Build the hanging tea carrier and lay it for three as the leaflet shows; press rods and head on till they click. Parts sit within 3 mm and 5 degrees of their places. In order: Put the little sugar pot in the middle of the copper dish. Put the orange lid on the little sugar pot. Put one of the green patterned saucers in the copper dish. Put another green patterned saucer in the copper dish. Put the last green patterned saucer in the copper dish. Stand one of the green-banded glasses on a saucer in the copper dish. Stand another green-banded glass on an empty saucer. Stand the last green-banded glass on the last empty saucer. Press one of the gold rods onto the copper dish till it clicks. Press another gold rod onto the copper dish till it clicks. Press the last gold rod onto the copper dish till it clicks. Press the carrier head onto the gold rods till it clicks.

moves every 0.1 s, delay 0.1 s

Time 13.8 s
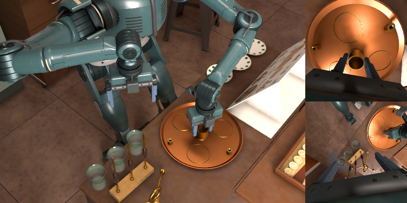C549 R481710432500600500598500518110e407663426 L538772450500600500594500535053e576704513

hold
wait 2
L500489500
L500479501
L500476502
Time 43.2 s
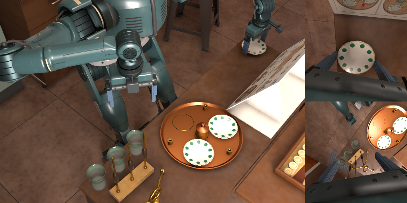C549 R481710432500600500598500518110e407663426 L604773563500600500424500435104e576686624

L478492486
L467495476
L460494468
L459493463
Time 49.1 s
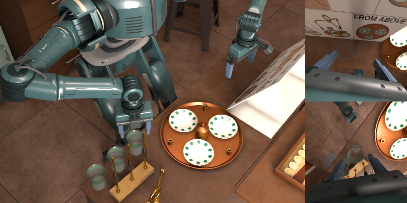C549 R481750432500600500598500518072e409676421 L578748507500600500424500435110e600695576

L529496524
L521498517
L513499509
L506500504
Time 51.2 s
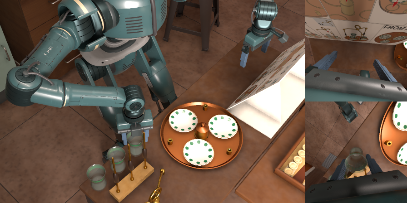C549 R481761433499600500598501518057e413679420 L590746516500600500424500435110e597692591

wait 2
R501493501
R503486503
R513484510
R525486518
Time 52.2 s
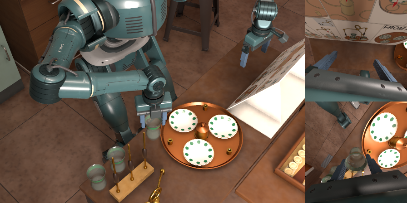C549 R498751445499600500598501518057e430673417 L590746516500600500424500435110e597692591

R543495532
R542498531
R535502526
R526504520
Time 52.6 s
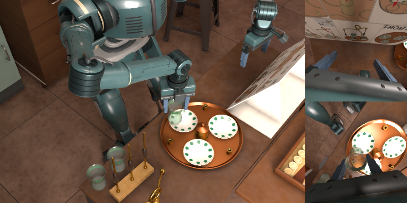C549 R516750459499600500598501518057e454670420 L590746516500600500424500435110e597692591

R516504512
R509503506
hold
R501500501
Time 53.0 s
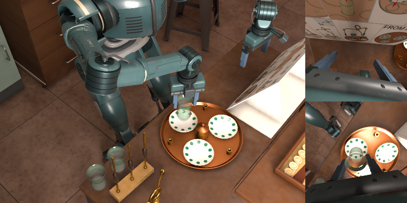C549 R522751463499600500598500518057e464672423 L590746516500600500424500435110e597692591

hold
hold
hold
R499508501
R499517502
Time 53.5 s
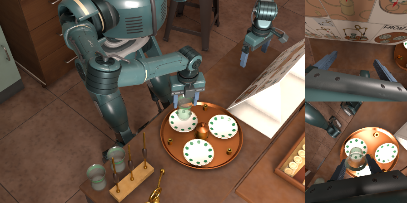C549 R522752464500600500598500518057e465673423 L590746517500600500424500435110e597692591

R500519502
R500515500500500500511
R500508500
hold
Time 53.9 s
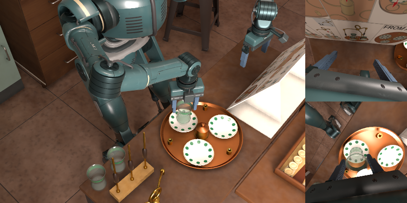C549 R522759464499600500598501518067e466676423 L590746516500600500424500435110e597692591

hold
R500500500
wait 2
R500489500e498491501
R499479500e495485501
R497477500 L500500500
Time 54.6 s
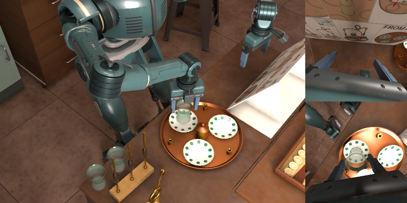C549 R522756464500600500598500518068e466673423 L590746516500600500424500435110e597692591

R492481499499500500503
R480485494
R467489489498500499500
R457493481496500499500
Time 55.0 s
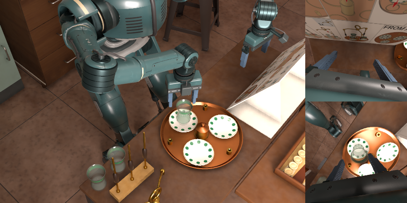C549 R516748463500600499598500518071e456669421 L590747516500600500424500435110e597692591

R454496474496500500500e448494491
R454500468496500500500e443499494
R456502465496500500500e440505497
R457503463496500500500e439509502
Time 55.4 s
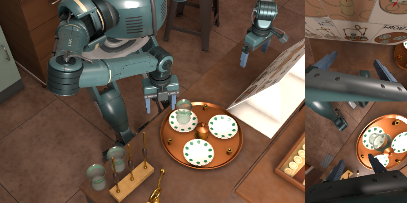C549 R497747451502600493598500519071e432669418 L590747516500600500424500435110e597692591

R459504461496500500500e439512507
R461505459496500500500e440516511
R463504457496500500500
R467504457496500500500e452523517
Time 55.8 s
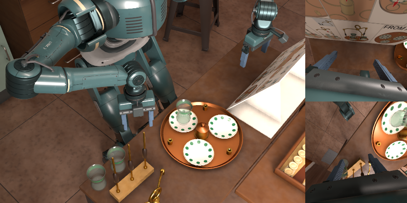C549 R481748436503599488598499519071e411673421 L590746516500600500424500435110e597692591

R472503459496500500500e461521517
R478502466
R485501475
R492500484
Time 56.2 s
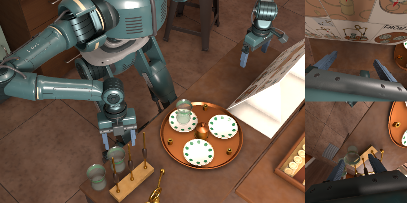C549 R469750420504599484598500519071e394682428 L590747516500600500424500435110e597693591

R497500492
R499500497
hold
hold
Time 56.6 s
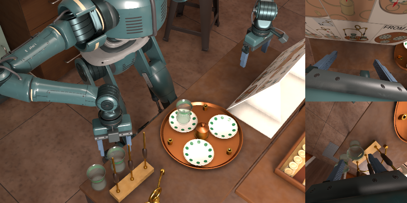C549 R467750415503599483598500519071e392683430 L590746516500600500424500435110e597693591

hold
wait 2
R500508501500501500496
R501516501
R501520501
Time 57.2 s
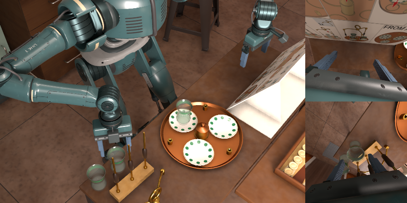C549 R467752415503599483598500518067e392683429 L590746516500600500424500435110e597693591

R500521501
R500517500
R500511500
R500505500
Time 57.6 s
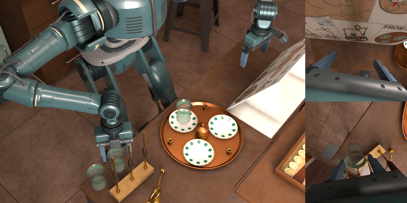C549 R467760415503599483598500518067e394684428 L590746516500600500424500435110e597693591

hold
hold
R500500500500500500486
hold
hold
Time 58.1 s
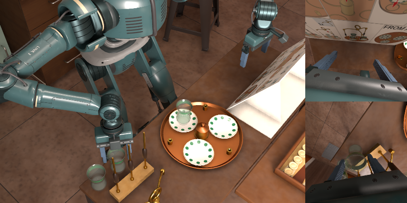C549 R467761415503599483598500518062e394684428 L590746516500600500424500435110e597693591

hold
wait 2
R501493501
R503485503
R511482510
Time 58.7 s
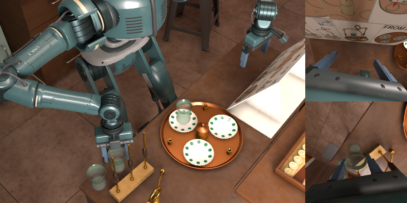C549 R467759416503599483598500518057e394684428 L590746516500600500424500435110e597693591

R522484518
R535483522
R544482523
R549484520
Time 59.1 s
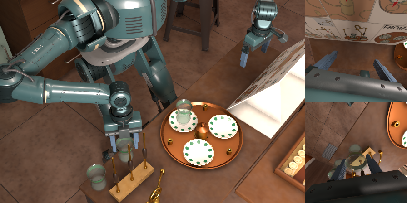C549 R476752422503598483598500518057e402680424 L590746516500600500424500435110e597693591

R552487517
R554491513
R554494510
R555497507
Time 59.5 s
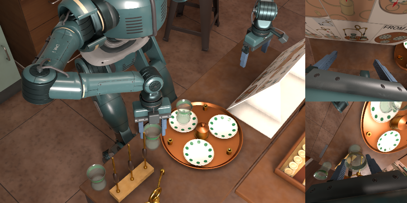C549 R498746429502599483598501518057e428674417 L590746516500600500424500435110e597693591

R555501504
R552506500
R546510497
R536510496
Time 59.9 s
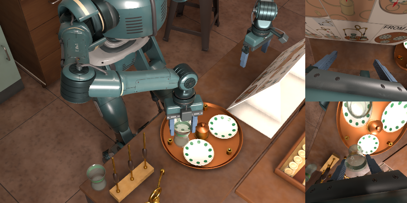C549 R522747431502599483598501518057e451674418 L590746516500600500424500435110e597693591

R525509496
R514506496
R506504497
R502501498
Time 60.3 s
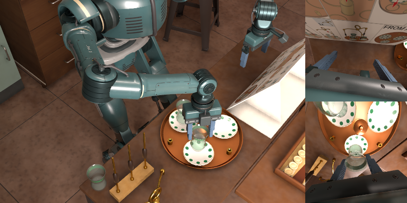C549 R534751430502599483598501518057e462678421 L590746516500600500424500435110e597693591

hold
hold
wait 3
R500508499500499499500
R501517499
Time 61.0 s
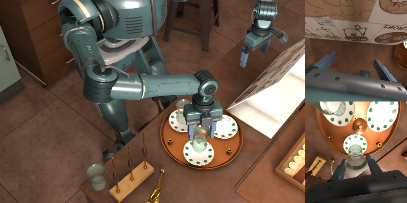C549 R534751429503599483598500518057e462679421 L590746516500600500424500435110e597693591

R501519499
R500515500500500500511
R500508500
R500503500
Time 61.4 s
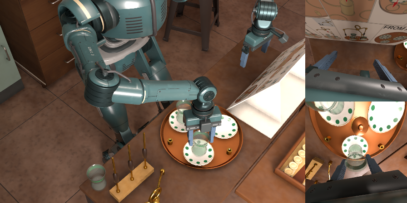C549 R534758429504599483598500519062e463682421 L590746516500600500424500435110e597693591

hold
hold
hold
R499489502
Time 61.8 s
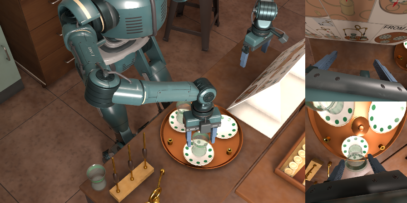C549 R534759429504599483598500519068e463682421 L590746516500600500424500435110e597693591

R499479504e498485501
R497477505
R493481507500500500504
R482484510
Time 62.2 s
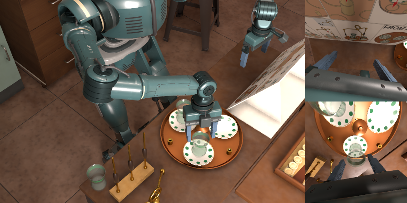C549 R533751431504598483598500519068e461676421 L590746517500600500424500435110e597692591

R470486514
R458488512
R449491508500500501500
R445495501
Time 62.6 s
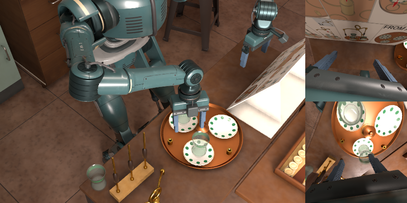C549 R519745436504598483598499519072e447673418 L590747516500600500424500435110e597692591

R444499494
R444502488
R446504484e439506506
R448505479
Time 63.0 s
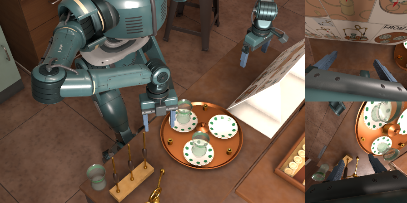C549 R495745433504598483598499519072e421675418 L590746516500600500424500435110e597692591

R450506475
R451507471
R454506468500501501500
R457506464
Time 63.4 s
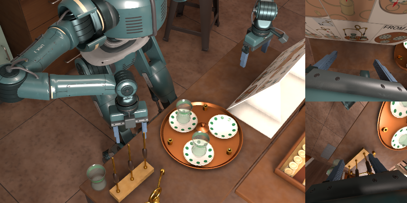C549 R476747424504599483598499519072e401680424 L590746516500600500424500435110e597692591

R460505462
R465504463
R472503466
R481502474
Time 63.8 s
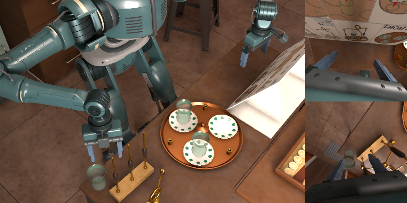C549 R459749408504599483598500518072e385687435 L590746516500600500424500435110e597692591

R489500482
R495499489
R498500494
R499500498
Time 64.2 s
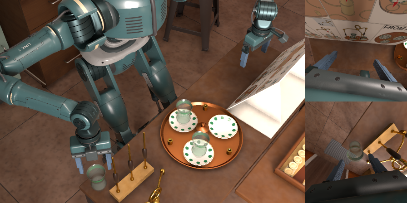C549 R453750399503599483598500518072e382688437 L590746516500600500424500435110e597692591

hold
hold
hold
hold
R501508500500500500495
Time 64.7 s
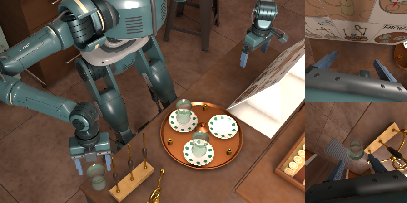C549 R452750399503598483598500518072e382688437 L590746516500600500424500435110e597692591

R501516501
R500521501
R499521500
R499517500
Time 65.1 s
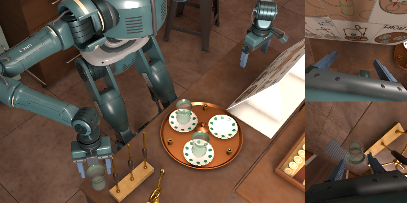C549 R453757399503598483598500518067e383689436 L590746516500600500424500435110e597692591

R500511500
hold
R501501500
R500500500500499500486
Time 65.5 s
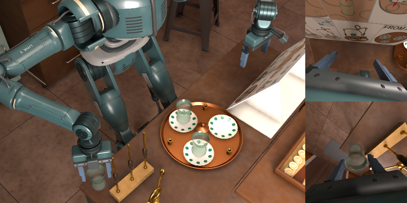C549 R453761399503598483598500518067e383689436 L590746516500600500424500435110e597692591

R500500500
hold
hold
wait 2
R500493501
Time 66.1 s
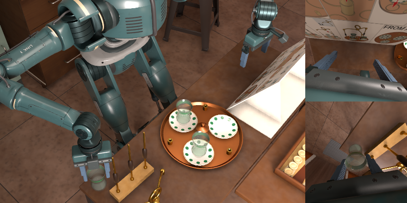C549 R452761399503598483598500519057e383689436 L590746516500600500424500435110e597692591

R500485503
R501480510
R503478518
R509473527
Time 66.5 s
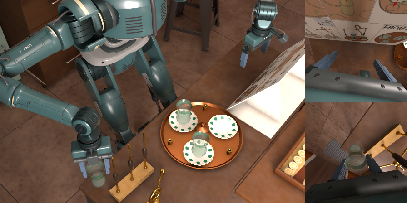C549 R453754402503598483598500519057e381689438 L590746516500600500424500435110e597692591

R517469534
R525470537
R530473536e523481481 Le501500500
R535476534
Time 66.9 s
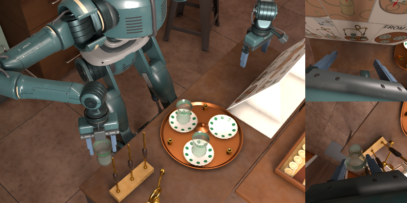C549 R461742416503598483598500519057e387685433 L590746516500600500424500435110e597692591

R538478532500501500500
R540482532e546473477
R542484531e552470481 Le499498499
R544485530
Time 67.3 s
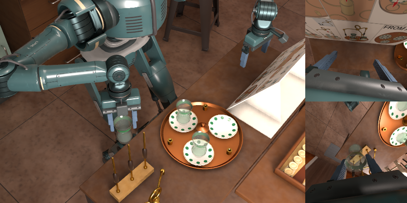C549 R478733430502598483598501518057e406672423 L590747516500600500424500435110e597692591

R546488528
R547492527
R548494526e560482499
R549496524e559486503
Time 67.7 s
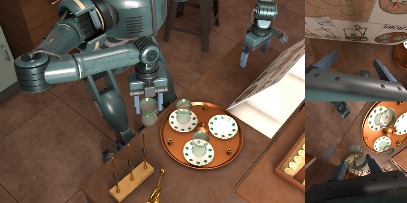C549 R498728442502599483598501518057e433663420 L590746516500600500424500435110e597692591

R550499523e558490507
R550503521e556495510
R550506519e553500513
R551510516e551505515
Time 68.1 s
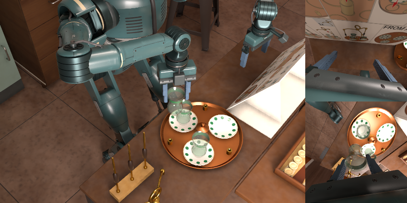C549 R516728451502599483598501518057e452660423 L590746516500600500424500435110e597692591

R551514513
R549520509
R547525506
R543529502
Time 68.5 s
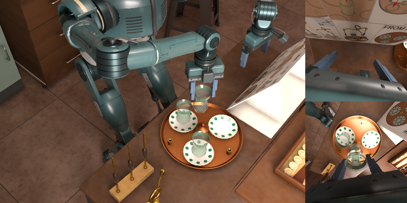C549 R538734457502599483598501518057e474664430 L590746516500600500424500435110e597692591

R537531498
R528528495
R519522494
R511514495
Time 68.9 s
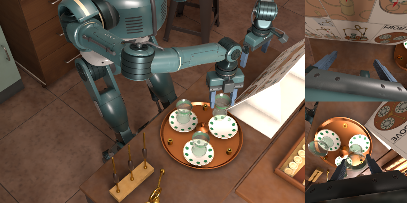C549 R554746458502599483598501518057e487674437 L590747516500600500424500435110e597692591

R505507497
R502504498
R501503498
R501502499
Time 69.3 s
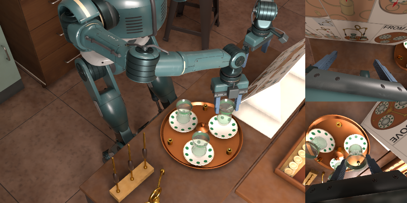C549 R558751456502599483598501518057e489677438 L590746516500600500424500435110e597692591

hold
hold
hold
hold
R500508499500500499500
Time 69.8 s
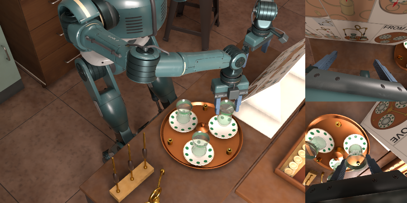C549 R558751456502598483598501518057e490678438 L590746516500600500424500435110e597692591

R500516499
R500519499
R501515500500499500511
R500509500
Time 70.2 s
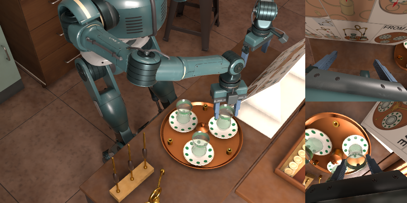C549 R558758456503598483598500518058e490681438 L590746516500600500424500435110e597692591

R500503500500500500500
hold
hold
hold
R499489501
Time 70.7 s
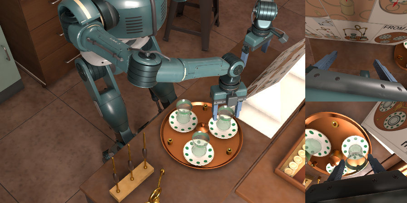C549 R558759456503598483598500518068e490682438 L590746516500600500424500435110e597692591

R499479503
R497476502
R493479499501501500460
R483479491502502500460
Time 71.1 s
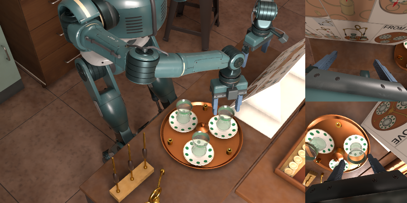C549 R557751457503599483598500518068e489678438 L590746516500600500424500435110e597692591

R473477483502502500460e472482481
R466474478503503500467e464480478
R462472475503503501500
R460472474504503501500
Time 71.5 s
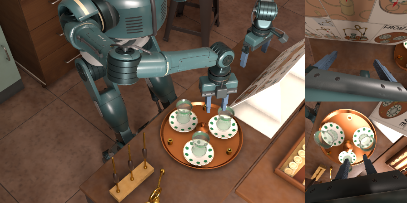C549 R543739448503599487599499514032e473669428 L590746516500600500424500435110e597692591

R458472474504504501500
R458473474503504501500
R458475473503504501500
R458477472504503501500
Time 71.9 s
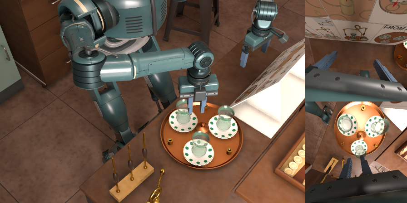C549 R527729438502600491600499509026e457666422 L590747516500600500424500435110e597692591

R457478472504503501500
R456480472503504502500e453497498
R456484472503504502500e455499501
R457489473503503501500e457504502
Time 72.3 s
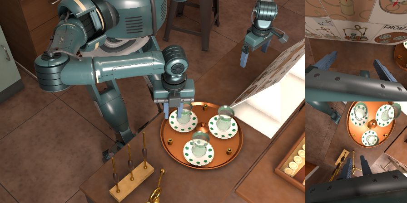C549 R506719424500600497600500503026e431665419 L590747517500600500424500435110e597692591

R459493474503503501500
R467498478
R477501484
R487502491
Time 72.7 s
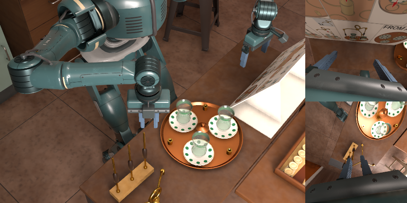C549 R492717416500600500600500501026e419668420 L590746516500600500424500435110e597692591

R494502496
R498501498
hold
R500500500
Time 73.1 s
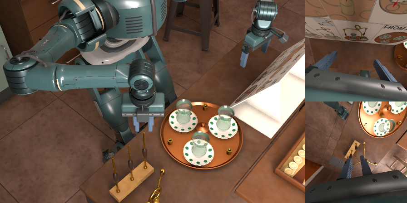C549 R489718414500600500600500501026e415669421 L590746516500600500424500435110e597692591

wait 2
R500508500500500500492
R500518500
R500528500
R500532500
